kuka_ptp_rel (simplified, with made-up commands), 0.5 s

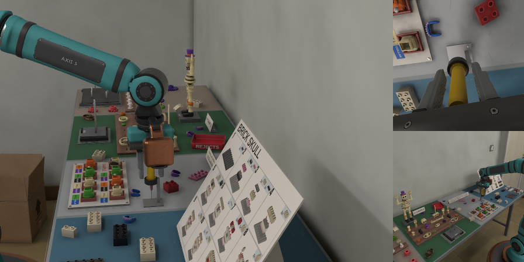R joints 11 -6 115 0 70 70, 573 -96 87, 0 0 -100, 99 17 0, 40. Base. Camera 591 -1406 641, 7 94 -32, 100 -7 0

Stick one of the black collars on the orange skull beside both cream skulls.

PTP_REL {A1 -0.01, A2 -0.58, A3 -1.80, A4 0.01, A5 2.36, A6 0.00}
